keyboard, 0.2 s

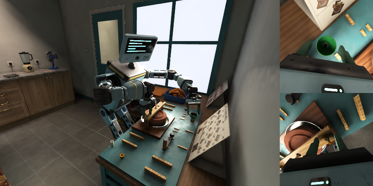R 59 474 818, 0 100 0, -82 0 -57, 50. L 481 554 980, 3 88 -47, -100 0 -7, 86. Base. Camera 651, 0 35 94, 100 -1 0

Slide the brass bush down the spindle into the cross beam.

R> r2
